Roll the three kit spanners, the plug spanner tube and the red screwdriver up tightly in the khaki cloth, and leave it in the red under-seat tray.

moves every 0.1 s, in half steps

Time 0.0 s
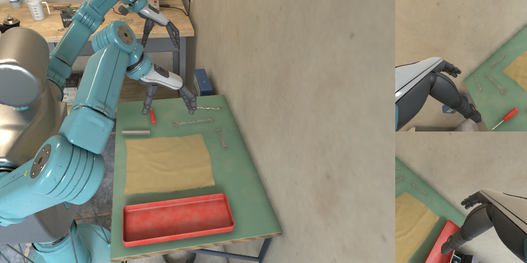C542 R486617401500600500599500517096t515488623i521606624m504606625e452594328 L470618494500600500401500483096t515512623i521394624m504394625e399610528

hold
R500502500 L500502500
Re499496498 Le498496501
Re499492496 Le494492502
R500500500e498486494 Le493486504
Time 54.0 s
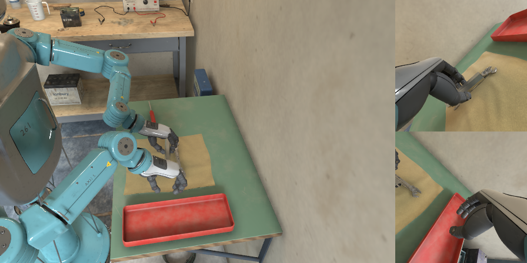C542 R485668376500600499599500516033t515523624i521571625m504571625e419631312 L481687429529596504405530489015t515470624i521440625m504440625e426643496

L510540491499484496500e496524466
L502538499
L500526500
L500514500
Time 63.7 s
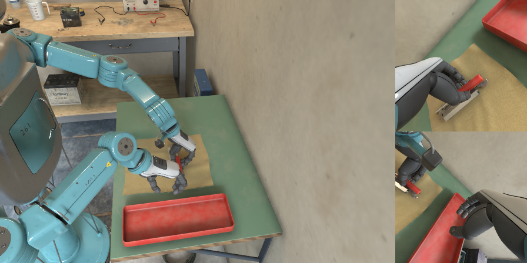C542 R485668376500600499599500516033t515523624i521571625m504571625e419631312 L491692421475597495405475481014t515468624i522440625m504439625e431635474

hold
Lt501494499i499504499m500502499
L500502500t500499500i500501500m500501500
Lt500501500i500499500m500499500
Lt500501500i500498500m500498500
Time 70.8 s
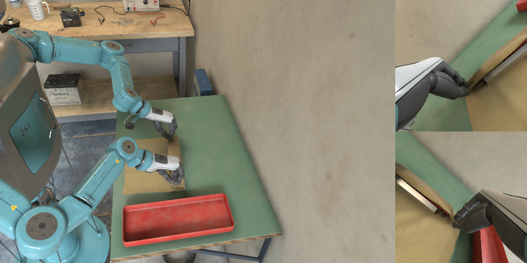C542 R487692402520598504597479516000t515537625i522549625m504549626e423648329 L479692455520598503403520484000t515461625i522449626m504450626e417643517

hold
hold
R500500500
hold
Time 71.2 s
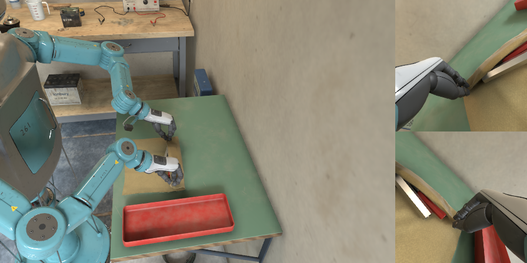C542 R487693402520598504597480516000t515537625i522549625m504549626e423648329 L478693455520598503403520484000t515461625i522449626m504450626e417643517

R500502500499500498500t501509498i499497499m501500499 Lt500492497i499505498m500500499
Rt501498499i500511502m500510500 L500502500t500503499i499491501m500490500
R498504501t501488499i500519500m500517500 L500504500t500514499i499484500m500479501
R498504501t501485499i500519500m500520500 L498506501t500517500i499481501m500484500
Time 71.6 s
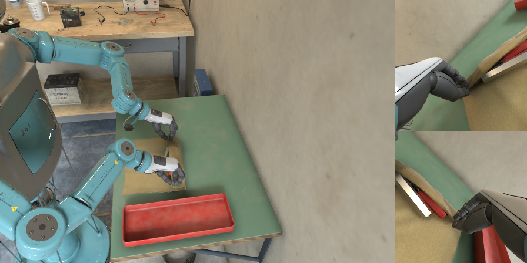C542 R487693402521598503596479516008t515535624i521557627m504558626e423649329 L478693455520598503403520484008t515464625i522442626m504441626e417643517

R496504499i500515499m500512499 L496504499i500486499m500488499
R496504499i500508499m500506499 L496504499t500506500i500494499
R491504497499500504500 L489504499499500504500
R484502494497500511500 L481502499499500511500
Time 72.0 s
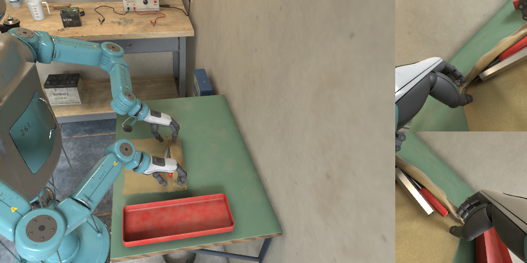C542 R485694402520598503597480516033t516523624i521571625m504571625e422649329 L477694454519598503403519484033t515477625i521429626m504429625e417644517

R479500494498500515500 L477500499498500515500
R475500495499500517500 L475500499496500516500
R471502492497500518500 L470502498496500516500
R466500491496500516500 L465502496498500515500
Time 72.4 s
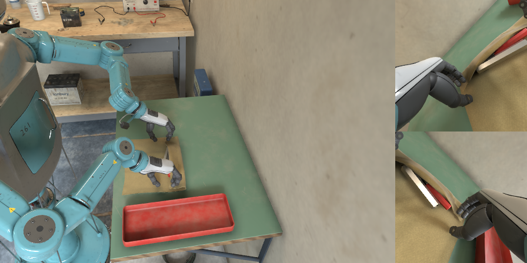C542 R480694401508600501598492516034t515522624i521571625m504571625e423648328 L471694454508600501402508484033t515477625i521429625m504429625e416643519

R456490492498500513500e500488485 L458490492498500513500e503490503
R448476493499500511500e499484482 L449476490499500511500
R435464492498500507500e496486478 L438464487500500506500
R425458493e494488479 L426458482
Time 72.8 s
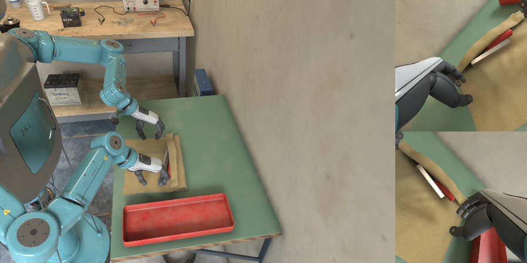C542 R468690399501600500599499516034t515522624i521571625m504571625e422645324 L460690452501600500401501484033t515477625i521429625m504429625e417641520

R426470497 L429470479
R438488502 L442486480
R461500503501500502500 L464498486
L486502494
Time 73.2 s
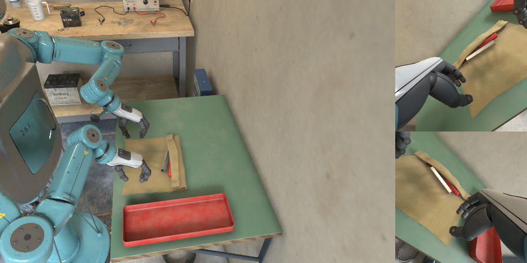C542 R455686399500600500599500516034t515522624i521571625m504571625e421646322 L448686448501600500401501484033t515477625i521429625m504429625e418642517

R498500501 L498502499
hold
hold
R507498488 L517496493500500506500
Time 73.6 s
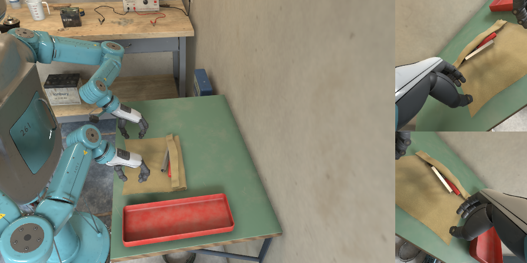C542 R455686399500600500599500516034t515522624i521571625m504571625e421646322 L447686448500600500401500484033t515477625i521429625m504429625e418643517

R514496471 L539490482498500513500
R525492451 L562484471496500520500
R533490436 L579478464495500525500
R535490429 L588476459495500526500e537468441
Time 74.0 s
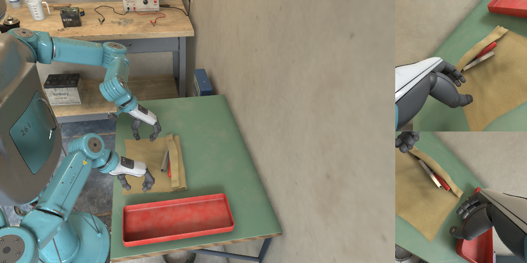C542 R461684387500600500599500516034t515522624i521571625m504571625e416643314 L461682441484599498403484484033t515477625i521429625m504429625e422640511

R535490429 L590476459495500526500
R528492441 L590484461496500520500
R519494459 L589494463498500513500
R510498478 L586504466498500507500
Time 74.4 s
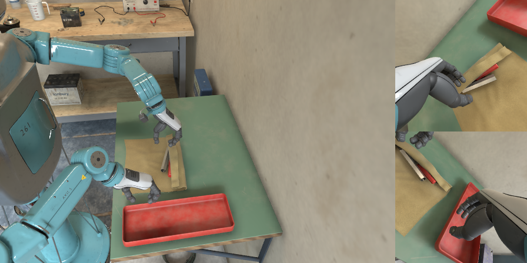C542 R466683376500600500599500516034t515522624i521571625m504571625e410638306 L479679433469595495406469485033t515477625i521429625m504429625e429634495

R506500492 L582512467
L560526476
L530536487501500498500
L503538495
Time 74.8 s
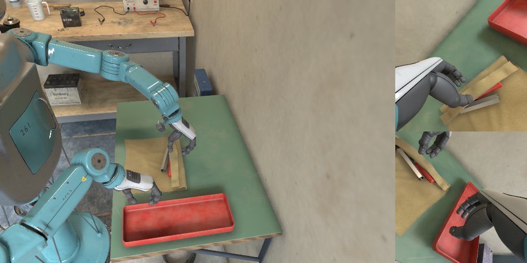C542 R467683376500600500599500516034t515522624i521571625m504571625e410638306 L489685428469595495406468485033t515477625i521429625m504429625e431633481

L487532498
L474520497
L465506496
L461496495e499502523
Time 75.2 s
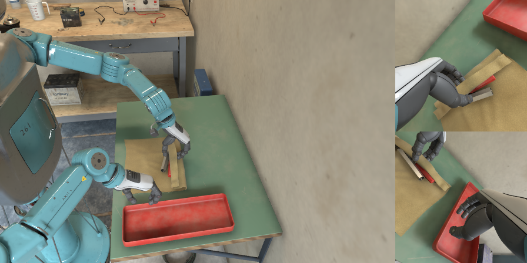C542 R466683376500600500599500516034t515522624i521571625m504571625e410638306 L483688427470595495406469485033t515477625i521429625m504429625e430637484

L461492495
L460494493
L458500494
L460504493
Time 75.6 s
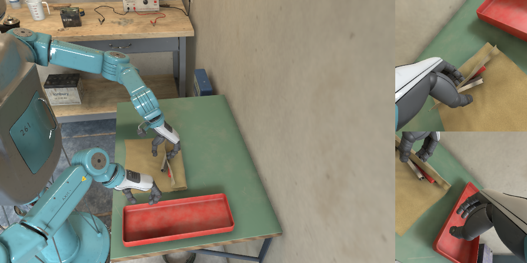C542 R466683376500600500599500516034t515522624i521571625m504571625e410638306 L475687426470595495406470485033t515477625i521429625m504429625e430637488

L463508494
L463512494
L460512493
L460498493
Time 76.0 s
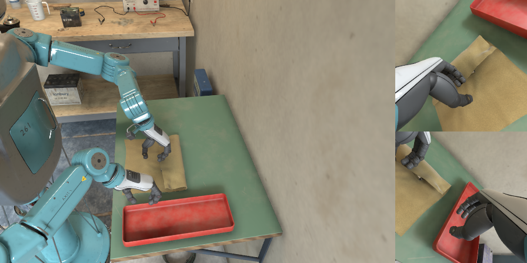C542 R466683376500600500599500516034t515522624i521571625m504571625e410638306 L467689425470595495406469485033t515477625i521429625m504429625e428640491

R499500502 L460478497
R487502525e514500512 L454472520502500491500e496490537
R472508554 L445482554504500478500
R463510578 L441494582506498471500
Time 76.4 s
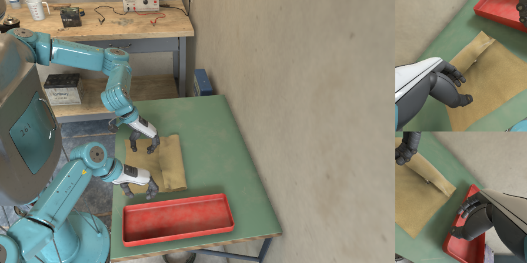C542 R463684383500600500599500516034t515522624i521571625m504571625e413639309 L456685432481598497403480484033t515477625i521429625m504429625e427640499

R457512588 L440502593505500469500
R462510576 L451506579504500472500
R471508557 L461504560504500478500
R483506532 L477502534503500489500
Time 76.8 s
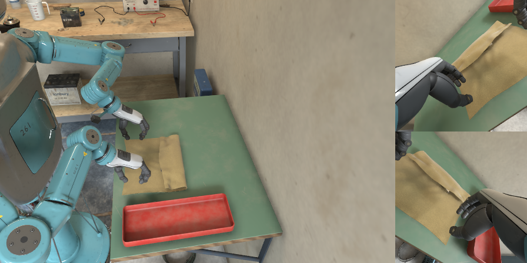C542 R455686398500600500599500516034t515522624i521571625m504571625e420645320 L447686447500600499401499484033t515477625i521429625m504429625e419642516

hold
hold
hold
R494518500 L494518500e500502500
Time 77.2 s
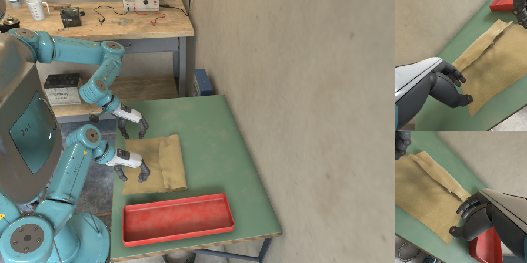C542 R455686399500600500599500516034t515522624i521571625m504571625e420646322 L447686448500600500401500484033t515477625i521429625m504429625e418642517

R488536502 L490536501
R490540501e491514498 L492540500
R496534499e494508500 L496536499500502500500
R498528501 L498528501
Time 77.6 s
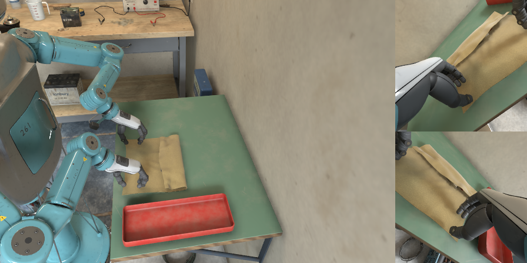C542 R453694399500600500599500516034t515522624i521571625m504571625e419649322 L445694448500600500401500484033t515477625i521429625m504429625e416645517

R500522500 L498520501
L500510500
L500506500
R500506500
hold
Rt500502500i500498500m500498500 Lt500496500i500503500m500502500
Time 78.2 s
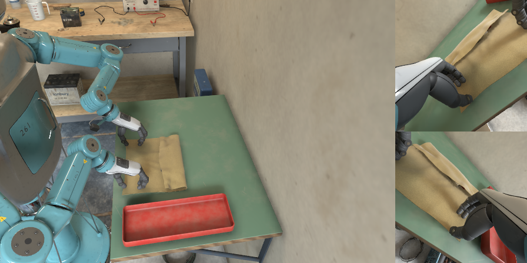C542 R453695399500600500599500516034t515522624i521571625m504571625e418650322 L445696448500600500401500484033t515477625i521429625m504429625e416646518

R502506499t500504500i500496500m500496500 L502506501t500494500i500505500m500505500
R504506501 L504506501i500505500
R506506500t500504500i500495500m500496500 L507506502t500494500i500506500m500505500
R508506500t500504500i500495500m500496500 L507506502t500494500i500506500m500505500
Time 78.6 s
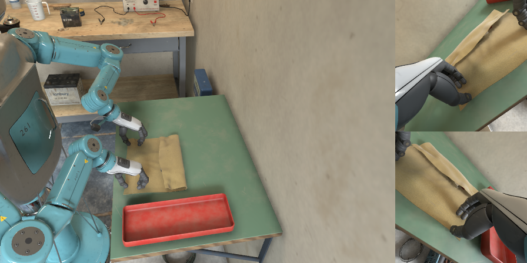C542 R454695399500600500599500516027t515525624i521567625m504566625e418650322 L446696448500600500401500484023t515472625i521434626m504435625e416646518

R508506500i500495500m500496500 L507506502i500506500m500505500
R506506500t500504500i500495500m500496500 L507506502t500495499i500507499m500505500
R506506500t500504500i500495500m500496500 L507506502t500494499i500507499m500505500
R506506500t500504500i500495500m500496500 L507506502i500506500m500505500
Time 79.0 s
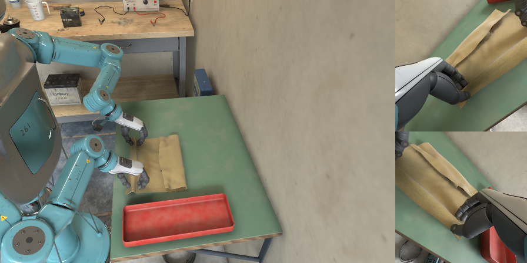C542 R455695399500600500599500516018t515528624i521561625m504561625e419650322 L448696448500600500401500484011t515467624i521441625m504441625e416646518

R506506500t500504500i500495500m500496500 Li500505500m500505500
R506506500t500505500i500495500m500496500 L504506501t500497500i500505500m500505500
R506506500i500494500m500496500 L504506501t500497500i500506499m500505500
R506506500t500505500i500494500m500496500 L504506501t500497500i500506500m500505500
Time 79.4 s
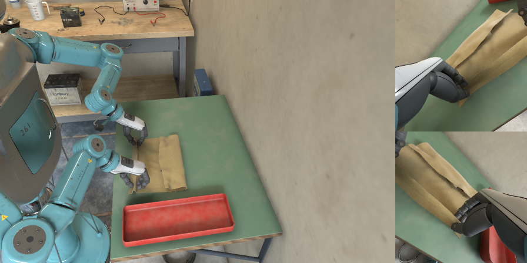C542 R457695400500600500599500516009t516532624i521555626m504556625e419650323 L449696449500600500401500484001t515463624i521447626m504447625e416645518

Rt499505500i500494500m500496501 Lt500496500i500505499m500505500
R502506499t499505500i500494499m500496500 Lt500495500i500506499m500505500
Rt499505500i500494498m500495500 L500506500t500496500m500505500
R502504499t500506500m500495500 L501504502t500494498i499505498m500502499
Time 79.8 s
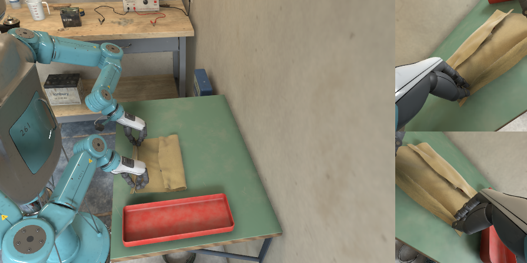C542 R457695400500600500599500516000t515535625i522550625m504551625e419649323 L449695449500600500401500484000t515463625i522449626m504451626e416645518

R504496499t500501500m500495500 L502496501t501489497i498509497m500504498
R506484500t500506498m500499499 L504484501
R509476502t500511496i499493497m501498498 L507474502t501489497
R506474500 L507474502
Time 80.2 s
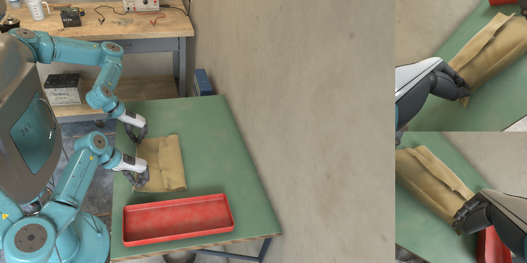C542 R458692400500600500599500516000t516537625i522550625m504549625e420648323 L450692449500600500401500484000t515463625i521449626m504452625e416644518

R504484499 L504484501
R502494499
hold
hold
R509482502 L509482502
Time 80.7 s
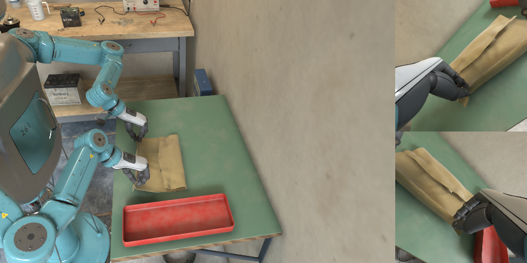C542 R459690400500600500599500516000t516537625i522550625m505549625e420647323 L451691449500600500401500484000t515463625i521449626m504452625e417643518

R522464504 L520464504e509474502
R533454505 L531454505e511466501
R537452506 L537452506e511468501
R542452506 L542454506
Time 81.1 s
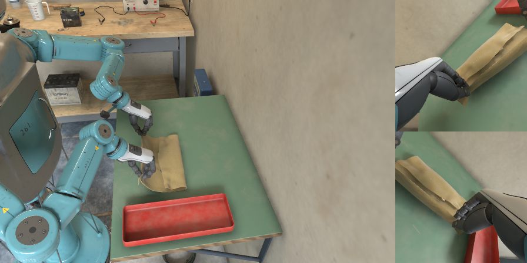C542 R465682401500600500599500516000t516537625i522550625m505549625e424643325 L457682450500600500401500484000t515463625i521449626m504452625e419637518

R544454508 L546456507
R550458506 L548462509
R552464507e518472520 L551466510
R557472508e519474521 L555474509
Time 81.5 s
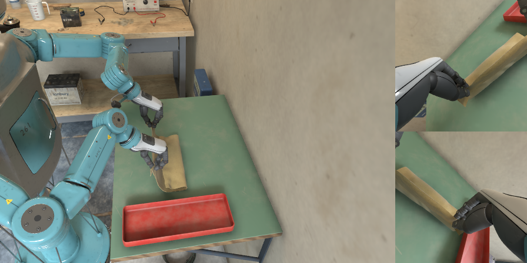C542 R475673402500600500599500516000t516537625i522550625m505549625e428637329 L467673451499600500401499484000t515463625i521449626m504452625e421632518

R559478509 L557480510
R563488508 L559492509
R563494508501500502500 L559498509501500502500
R555502509499500504500 L553506509499500504500
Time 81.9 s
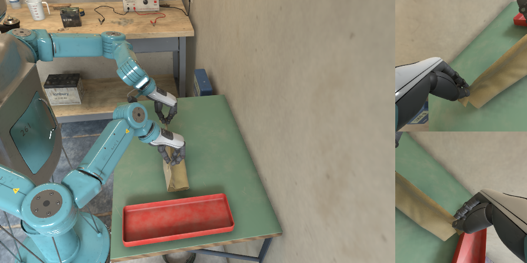C542 R488670404499600500599501516000t516537625i522550625m505549625e431634336 L479671453498600500401499484000t515463625i521449626m504452625e423630515

R546506507499500504500 L544510508499500504500
R528506504 L525510505e504496493
hold
L500500500
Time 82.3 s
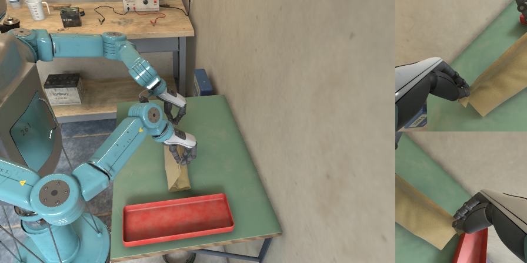C542 R494670406496600500599504516000t516537625i522550625m505549625e433633340 L485672454496600500401496484000t515463625i521449626m504452625e424629513

hold
hold
R517512501499500502500 L516510504499500502500
R533524505499500504500 L531522505500500506500
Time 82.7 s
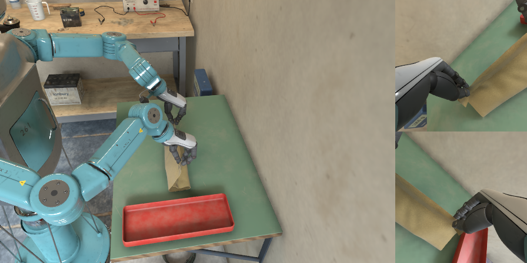C542 R495671405496600499599504516000t516537625i522550625m505549625e433633341 L486673455496600499401496485000t515463625i521449626m504452625e424630513

R544536508498500509500 L542534506498500509500
R543544506498500509500 L543542506498500509500
R537548506498500509500 L538546508498500509500
R528550504498500509500 L529548506498500509500
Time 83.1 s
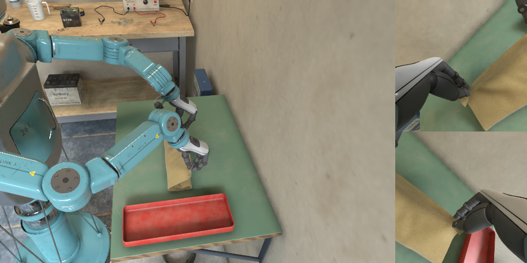C542 R504680407489599498598511516000t516537625i522550625m505549625e435634351 L495681456489599499402489484000t515463625i521449626m504452625e426632507

R522548504498500507500 L522546504498500507500
R517546501500500506500 L516544504500500506500
R511542501499502504500 L511540503499500504500
R508536500499502502500 L509534502499500502500
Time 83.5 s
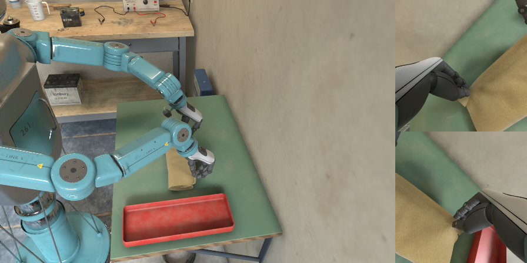C542 R507690408484599498597517515000t516537625i522550625m505549625e435637359 L498691457484599497403483485000t515463625i521449626m504452625e427636503

R504522501 L504520501
hold
R499500498500500500500
hold
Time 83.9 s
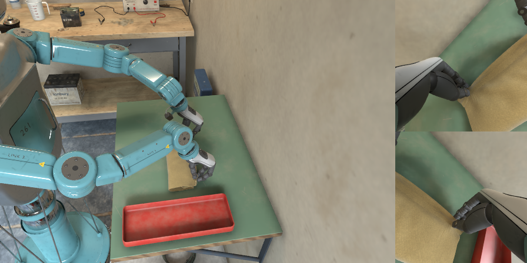C542 R508693408483599497597517515000t516537625i522550625m505549625e434637361 L499693457483599497403483485000t515463625i521449626m504452625e427637502

hold
hold
hold
hold
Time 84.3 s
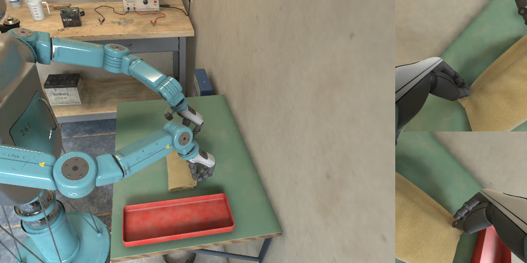C542 R508693408483599497597517515000t516537625i522550625m505549625e434637360 L499693457483599497403483485000t515463625i521449626m504452625e427637502

hold
R502502499t500506498i499497499m499502500 Lt501493498i500504499m500498500
R502504501t499488501i500517503m499514502 L501502502t500511501i501485503m500480503
R502504501t499469501i501535503m499539502 L502504501t500532500i501465502m500463502
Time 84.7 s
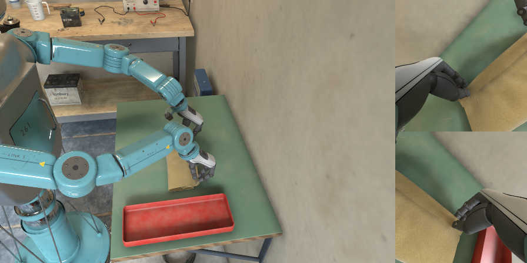C542 R508693407483598497597517515010t515532625i522558627m504558626e434637361 L499693457483599497403483485010t515467626i522444627m503441627e427637502

R502504501t500462500i499542500m500541500 L502506501t500537499i500461500m501463500
R502502501501498496500 L504504499501500498500t500528498i499471498
R505504503502500491500i499516497m501514498 L506502498502500493500t500514498i499485497m501488498
R513504502502500487500i499506498 L513504500502500487500i500488496m500492498
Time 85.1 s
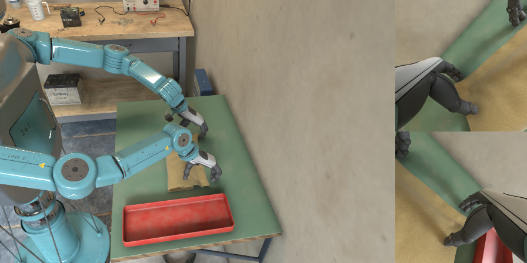C542 R509694408487599498598513515080t515499625i521594626m504594626e434638360 L500694457487599498402487484077t515500624i521408627m504409626e427638502

R520502503503500482500 L520502503503500482500i500494498e498500507
R522502504503500480500e499504490 L522502504503500480500i500498499e498500507
R524502503504500480500 L524500503502500479500
R526498505504500478500 L525500505504500478500
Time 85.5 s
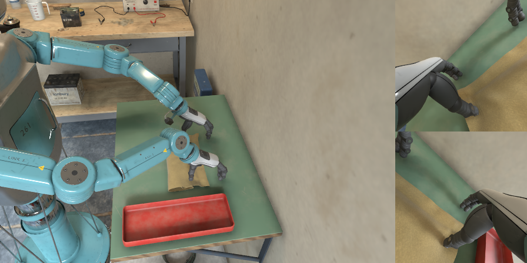C542 R515694409502600500599498516083t515498624i521596625m504596625e434639358 L506694458502600500401502484082t515502624i521405625m504405625e426638503

R526496505504500478500i500499500 L524496503504500478500
R522486504504500478500 L521486502502500479500
R515476502503500482500 L517476501501500483500
R504466501502500493500 L504466501
